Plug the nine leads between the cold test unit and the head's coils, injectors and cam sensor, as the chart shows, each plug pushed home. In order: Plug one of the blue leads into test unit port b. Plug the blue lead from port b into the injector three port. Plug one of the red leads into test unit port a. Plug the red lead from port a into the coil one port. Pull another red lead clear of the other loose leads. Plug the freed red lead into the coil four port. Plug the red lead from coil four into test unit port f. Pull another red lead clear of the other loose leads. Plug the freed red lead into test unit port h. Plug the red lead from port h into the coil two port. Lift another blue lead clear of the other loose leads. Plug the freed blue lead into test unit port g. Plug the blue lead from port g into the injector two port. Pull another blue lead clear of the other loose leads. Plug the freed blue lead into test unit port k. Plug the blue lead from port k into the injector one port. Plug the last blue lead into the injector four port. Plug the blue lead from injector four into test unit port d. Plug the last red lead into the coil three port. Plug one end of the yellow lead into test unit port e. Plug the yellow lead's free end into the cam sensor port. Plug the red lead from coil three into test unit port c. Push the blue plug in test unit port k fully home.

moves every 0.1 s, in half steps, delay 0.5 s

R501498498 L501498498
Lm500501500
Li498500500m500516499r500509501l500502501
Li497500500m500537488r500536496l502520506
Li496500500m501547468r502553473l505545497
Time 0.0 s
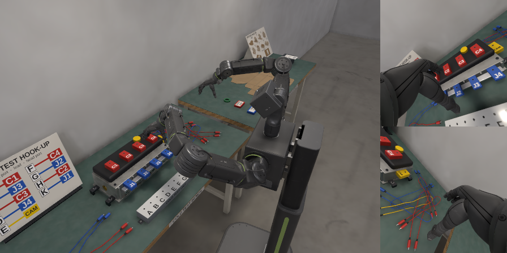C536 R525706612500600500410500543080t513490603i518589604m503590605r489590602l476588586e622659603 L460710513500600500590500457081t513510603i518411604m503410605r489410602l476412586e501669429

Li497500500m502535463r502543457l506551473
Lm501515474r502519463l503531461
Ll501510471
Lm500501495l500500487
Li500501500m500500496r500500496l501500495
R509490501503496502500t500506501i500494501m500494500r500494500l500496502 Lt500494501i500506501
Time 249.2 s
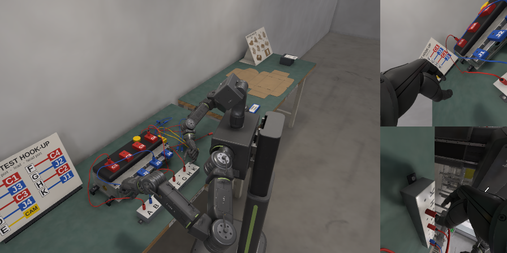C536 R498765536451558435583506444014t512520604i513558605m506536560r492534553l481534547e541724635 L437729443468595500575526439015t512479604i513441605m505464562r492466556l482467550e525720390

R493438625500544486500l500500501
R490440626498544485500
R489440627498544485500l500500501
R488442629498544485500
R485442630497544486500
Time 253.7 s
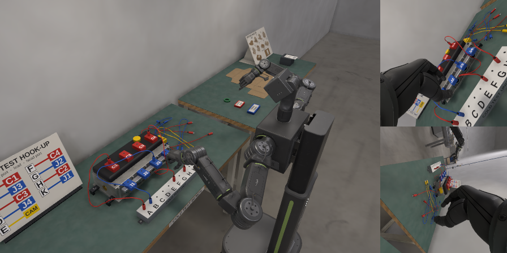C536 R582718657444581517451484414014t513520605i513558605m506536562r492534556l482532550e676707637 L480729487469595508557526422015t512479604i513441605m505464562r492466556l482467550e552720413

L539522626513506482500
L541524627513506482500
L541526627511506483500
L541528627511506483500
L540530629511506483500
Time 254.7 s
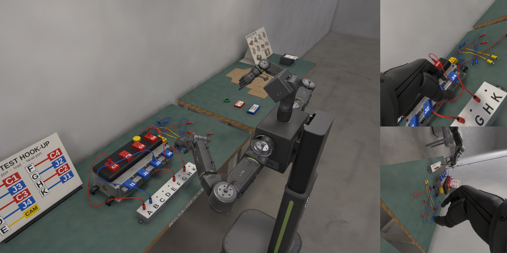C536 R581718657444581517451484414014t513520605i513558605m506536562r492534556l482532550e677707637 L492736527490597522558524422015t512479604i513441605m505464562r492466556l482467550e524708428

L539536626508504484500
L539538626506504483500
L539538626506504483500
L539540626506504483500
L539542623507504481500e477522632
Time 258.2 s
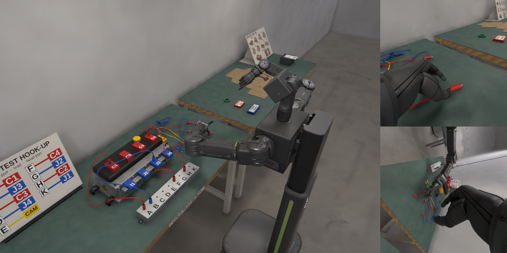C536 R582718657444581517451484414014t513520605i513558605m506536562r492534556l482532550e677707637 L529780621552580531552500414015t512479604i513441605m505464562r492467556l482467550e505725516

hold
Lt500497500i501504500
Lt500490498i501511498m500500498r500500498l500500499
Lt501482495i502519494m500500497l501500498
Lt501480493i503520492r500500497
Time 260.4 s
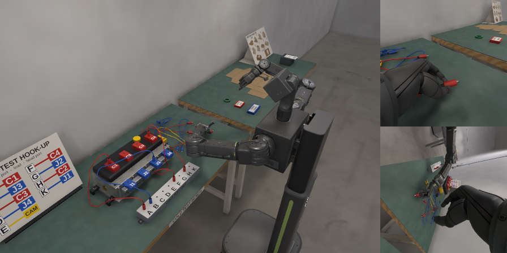C536 R582719657444581517451484414014t513520605i513558605m506536562r492534556l482532550e677707636 L531779622553579531551500414003t513471603i514449604m506463553r492466548l482465543e506725517

hold
hold
L500468496501500503500
L499438494502500508500
L496402491503500511500
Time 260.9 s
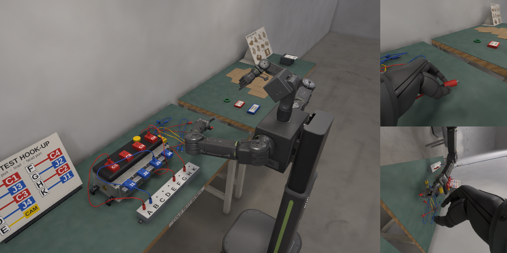C536 R582719657444581517451484414014t513520605i513558605m506536562r492534556l482532550e677707636 L531774623553579531551500414004t514472603i513450605m506462552r491465547l482465543e505722517

L493384489503502514500e488428485
L487368483504502517500t501490497i502510496e488418481
Re497500501 L482364477503502518500t501488496i502512495e491412473
L474362470503502521500t501485495i502514494e492418467
L466366464503502521500t502483494i503515494e495420462
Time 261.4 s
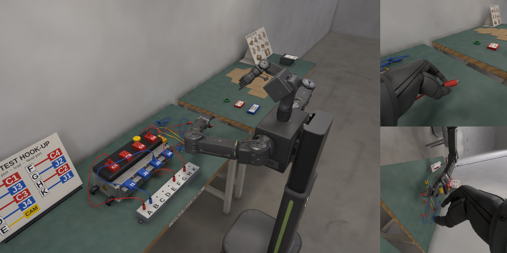C536 R582719657444581517451484414014t513520605i513558605m506536562r492534556l482532550e677707636 L530766622551580532551502414004t514472603i513450605m506462552r491464547l482465543e504718515

L458368457502502523500t502481493i503517493e497426456
L451374453503502525500t502481492i503518492e498432450
L444380446502502527500i502519492e501438446
L438386440502502527500e501448442
L432392434499502528500e503454438
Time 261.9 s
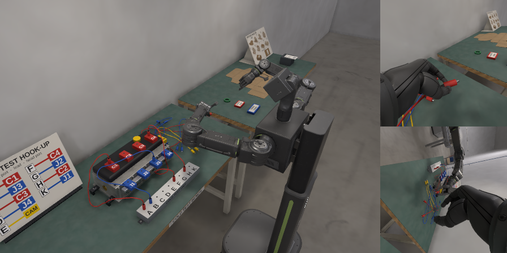C536 R582719657444581517451484414014t513520605i513558605m506536562r492534556l482532550e677707636 L526739618540585534549511414003t514471603i514450604m506462552r491464547l482465543e502701509

L427400428499502528500e503462438
L420410424498502529500t504482493i499520491e504470437
L417416422497502531500e504476437
L411426419496502533500e505482439
L408434417496500533500t506482493
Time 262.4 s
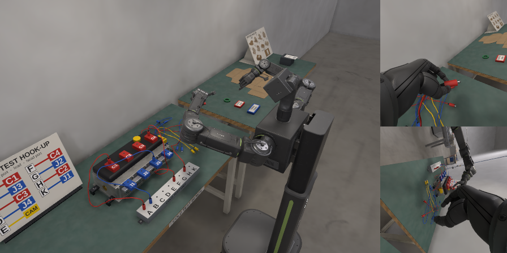C536 R582719657444581517451484414014t513520605i513558605m506536562r492534556l482532550e677707636 L515717609526590535546521414002t513470603i517450605m506462552r491464547l482465543e501690500

L406442413493500534500t505485494i500516493r500499499
L402452411493500534500t505486495i500514494
L401460410492500532500t503488496i501511495
L400468407491500534500t500491497i501509497e506504449
L398476406489500533500t498493498i501507498e506506452
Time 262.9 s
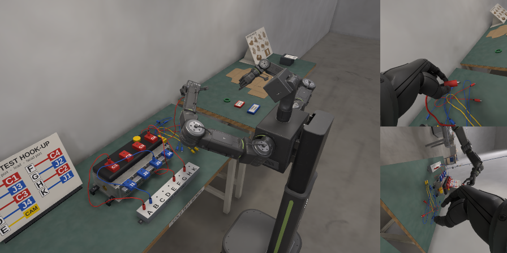C536 R582718657444581517451484414014t513520605i513558605m506536562r492534556l482532550e677707636 L495699593504594534539529413002t513471603i516450605m506462552r491464547l482465543e502683484

L398484406488498535500t498491497i501509497e507508455
L397492408486498534500t498492498i501509497e506512459
L397500408486498534500t499489497i502511496e504514463
L397510408484498533500t499491497i502509497e503518464
L397518408483498534500t499489496i502511496e502522466
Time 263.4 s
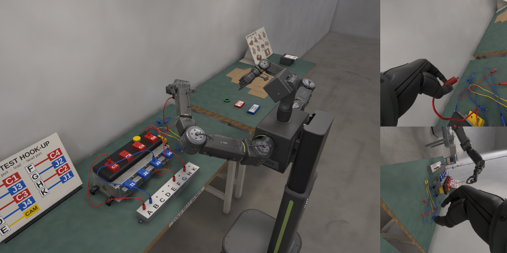C536 R582718657444581517451484414014t513520605i513558605m506536562r492534556l482532550e677707636 L476691577484594529532533411003t518471604i513450605m506462552r491464547l482465543e503684475

L399528409482498533500t499487495i502513495e503524469
L401538410480498532500t499485495i502515494e502524473
L403550414478498531500t499483494i503517493
L406558416477498533500t500481492i504519491
L412572422475496532500
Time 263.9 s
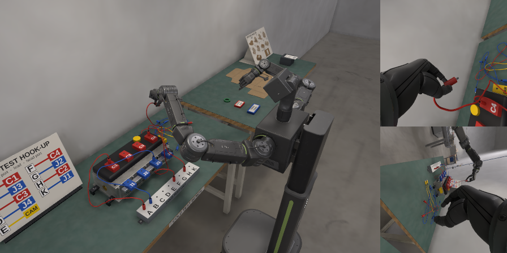C536 R582718657444581517451484414014t513520605i513558605m506536562r492534556l482532550e677707637 L453691558462590520525531408003t516471604i514450605m506462552r491464547l482465543e504686466

L419584426475496532500
L428598434475496529500t499484494i503517493
L437608442475496529500t499482493i504519492
L450616455474496526500t499484494i503517493e501536487
L465618466476498523500t499486495i503515494e501528491
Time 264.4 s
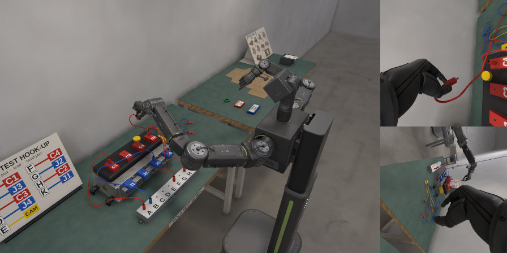C536 R582718657444581517451484414014t513520605i513558605m506536562r492534556l482532550e677707637 L430701539440580506519522404002t516471604i513450604m506462552r491464547l482465543e504693459

L479606480479498518500t499484494i503517493e500526496
L490588489484498514500t499486495i503515494
L497558493t498492497i501509497
Lt499493498i501508498
hold
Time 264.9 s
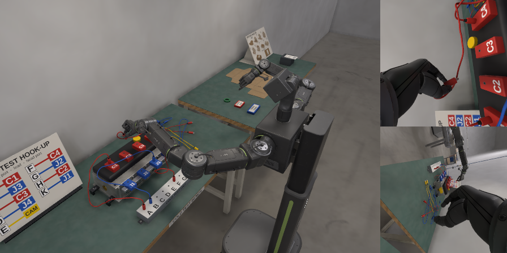C536 R581718657444581517451484414014t513520605i513558605m506536562r492534556l482532550e677707637 L417723528426567492519509402003t515471604i513450605m506462552r491464547l482465543e504701456

hold
hold
hold
hold
L502498501
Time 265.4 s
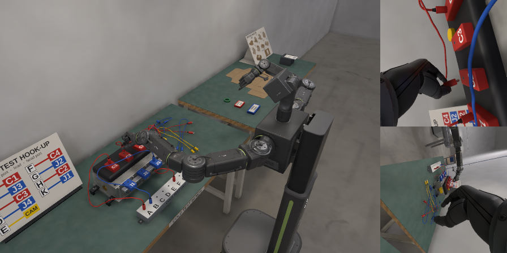C536 R581718657444581517451484414014t513520605i513558605m506536562r492534556l482532550e677707637 L415734526422561487519503402004t513472604i513450605m506462552r491464547l482465543e504704456

hold
hold
L503500499
hold
hold
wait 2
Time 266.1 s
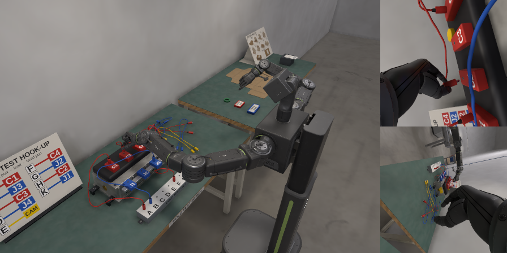C536 R581718657444581517451484414014t513520605i513558605m506536562r492534556l482532550e677707637 L415734527422561487519503402004t513472604i513450605m506462552r491464547l482465543e504704456

hold
L502502501497500505500
L502506504495500511500t501492497
L501510506493500515500
L501512506495500516500
L502510504
L503510502499500506500
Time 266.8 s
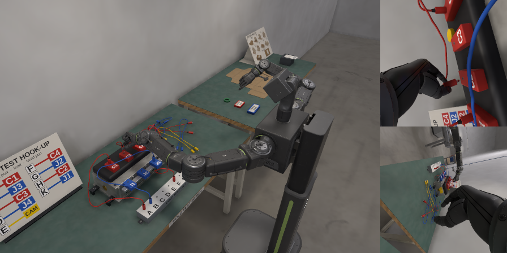C536 R581718657444581517451484414014t513520605i513558605m506536562r492534556l482532550e677707637 L415735527422561486519503402004t513472604i513450605m506462552r491464547l482465543e504704456

L503508499
L501508498
L501508498
L501508498502500501500
L502508497
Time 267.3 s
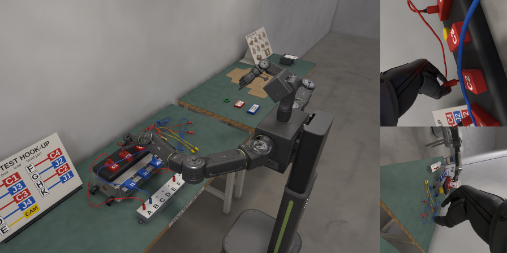C536 R581718657444581517451484414014t513520605i513558605m506536562r492534556l482532550e677707637 L415737528417554485519501402004t513472604i513450605m506462552r491464547l482465543e504706456

L502508497t502491498i501509497
Lt503489497i502511496
Lt503487496i502513495
Lt504485494i503515493
Lt504482493i503517492
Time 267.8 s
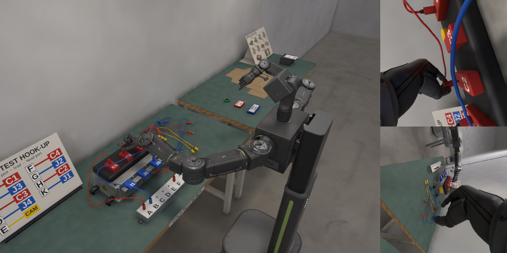C536 R582718657444581517451484414014t513520605i513558605m506536562r492534556l482532550e677707637 L415738528417553485519502402004t513472604i513450605m506462552r491464547l482465543e504707456

Lt504481492i504519492
hold
hold
L499508497502500501500t504477489i505524488
L498510496t504476489i505525487
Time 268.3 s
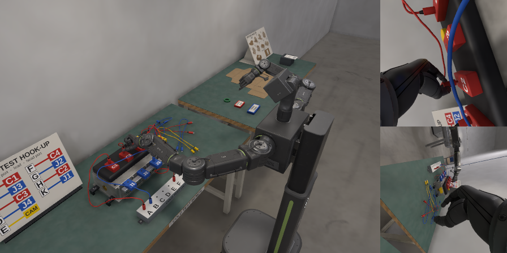C536 R582718657444581517451484414014t513520605i513558605m506536562r492534556l482532550e677707637 L415739528416553485519502402003t513471604i513450604m506462552r491464547l482465543e504707455

L498514496503500499500t505475488i505526486
L499514494503500499500
L497514493
L496514495
L496514495501500498500
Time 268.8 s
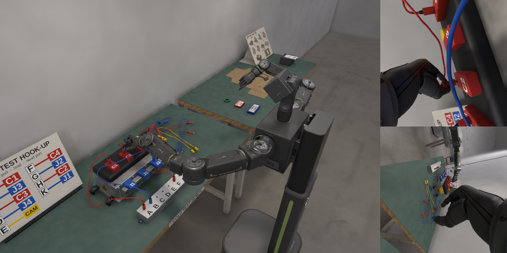C536 R582718657444581517451484414014t513520605i513558605m506536562r492534556l482532550e677707637 L415739528416552485519503402002t512470603i513450605m506462552r491464547l482465543e504708455

L497516498
L498516496
L499516494t508475488
L500516493
L499516490
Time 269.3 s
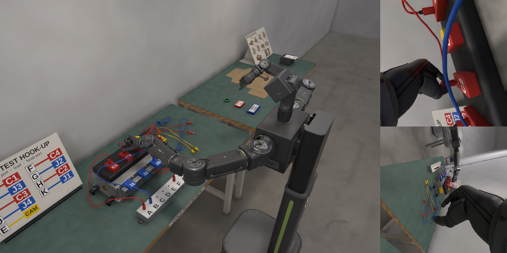C536 R582718657444581517451484414014t513520605i513558605m506536562r492534556l482532550e677707637 L415740528416552486519504402002t511470603i514450605m506462552r491464547l482465543e504708455

L496516491501500498500t510475488
hold
L495518492
L494518494
hold
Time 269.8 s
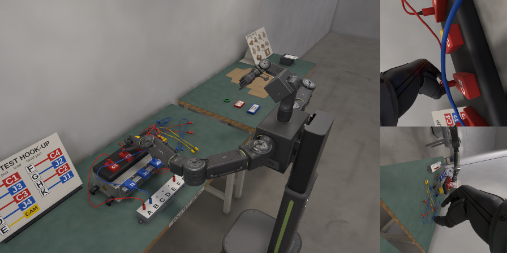C536 R582719657444581517451484414014t513520605i513558605m506536562r492534556l482532550e676707637 L416740528416552487518505402001t510469603i514450605m506462552r491464547l482465543e504709455

hold
hold
L494518491t511475489i505527487
L493518489
L493516489
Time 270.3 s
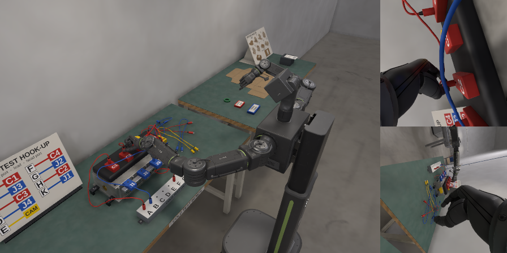C536 R582718657444581517451484414014t513520605i513558605m506536562r492534556l482532550e676707637 L416740528416552488518506402001t511469603i513449605m506462552r491464547l482465543e504709455

hold
L495514492
hold
L497514493
hold
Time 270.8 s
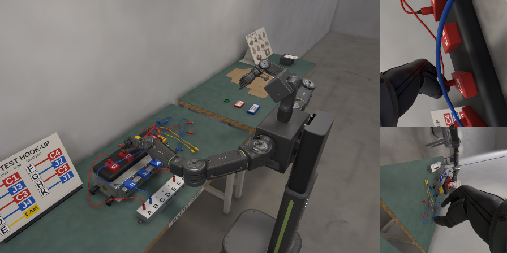C536 R582718657444581517451484414014t513520605i513558605m506536562r492534556l482532550e676707637 L415741527416553487518506402001t512469603i513449605m506462552r491464547l482465543e504709455

L498516492
hold
L497516489
L495516490
hold
L495516492t510477488i506527486
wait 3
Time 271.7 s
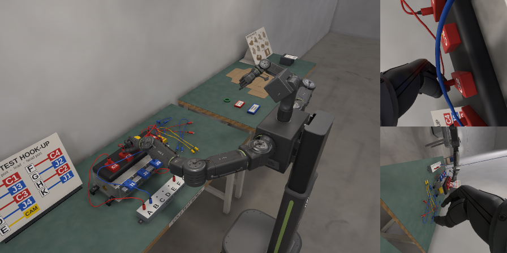C536 R582719657444581517451484414014t513520605i513558605m506536562r492534556l482532550e676707637 L415741527416552488518506402001t512468603i513448605m506462552r491464547l482465543e504709454

hold
Rt500499500i500502501
Rt499493501i499509502
Rt499482501i499520501
Rt500475499i500525498
Rt501477497i501520497
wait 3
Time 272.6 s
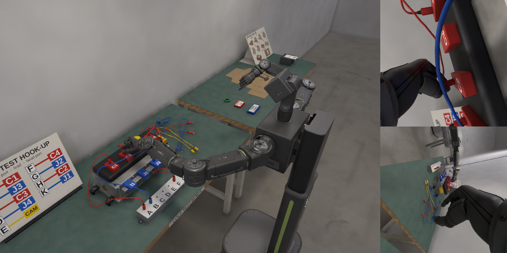C536 R582719657444581517451484414022t512516605i512565607m506536562r492534556l482532550e676707637 L415741527416552488518506402001t512468603i513448605m506462552r491464547l482465543e504709454

Rt500499500i500501500
Lt511478489
hold
Rt500502501i500499500 Lt510479490i505526488
Rt500509500i500494502 L497512493t505489496i502513495
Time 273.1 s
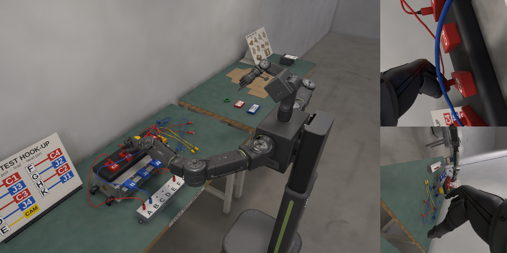C536 R582718657444581517451484414060t513489603i513589604m506536562r492534556l482532550e676707637 L415741527416552488518506402001t512468603i513448605m506462552r491464547l482465543e504709454

Rt500513496i500490498 L498508496t499500500i500500501
Rt500512494i500485490 L499504497500500500500t500501500i500499500
Ri500488487 L500498500t500502500i500499500
Ri500491489 L504492500t500502500i500499499
Ri501490495 Lt500503500i500498500
Rt499495490i501489499 L513484501t500508501i500495500m500500502r500500501l500500502
Rt499500488i500495500 L527474502i500496500m500502506r500502505l500502504
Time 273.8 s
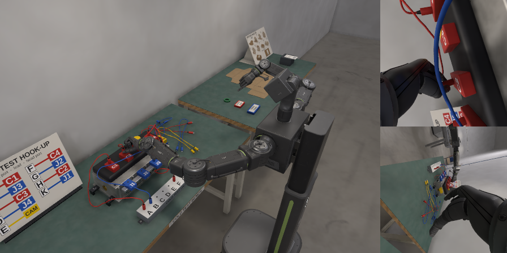C536 R582719657444581517451484414046t512499602i513579604m506536562r492534556l482532550e676707637 L415742527416553487518505402003t512469603i512446606m506462552r491464547l482465543e504709454

Rt500508491i500496500 L540462504t500506501i500499500m500500506r500501504l501503504
Rt501511495 L549454505m500500505r500502505l501501504
Rt501510498 L560448502507498493500m500500505r500501504l500500502
Rt500504499i500499500 L575444493515494483500r500501504l500500502
L589446478523492474500r500500502
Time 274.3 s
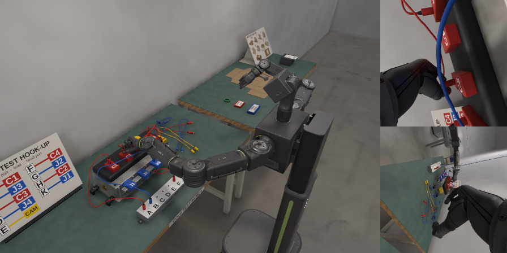C536 R581718657444581517451484414029t513506596i514561592m506536562r492534556l482532550e677707637 L416740527416553488518506402012t512477604i513441605m506463555r491464548l481465545e505709453

Rt500501500 L598456460527490468500r500500501
Rt501500500i500499500 L602470441529488464500l501500501
Rt501503499i501496499r500500499 L604484428529486461500
Rt500502500i500501500r500501500 L606494417529484461500l500500501
Rt500502500i500501500r500501500 L604500412530484460500
